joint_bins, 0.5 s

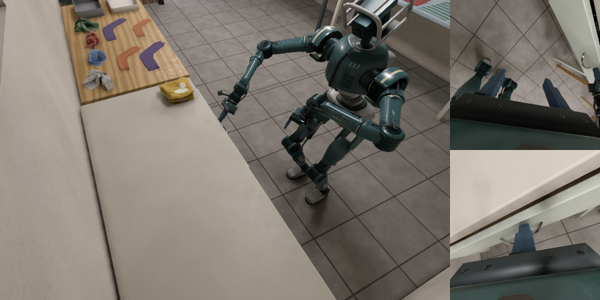R joints 71 41 -92 76 -129 40 -113, 656 -240 810, 64 10 -76, -14 -96 -24, 0. L joints 91 45 -91 115 88 -76 -77, 429 112 944, 13 -21 -97, 51 -82 25, 78. Torso joints 367. Base. Camera 1133 765 1879, -29 -57 -77, -90 44 1

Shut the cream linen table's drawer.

129 123 128 119 134 126 121 1 128 128 128 128 128 128 128 182 128 128 128 128
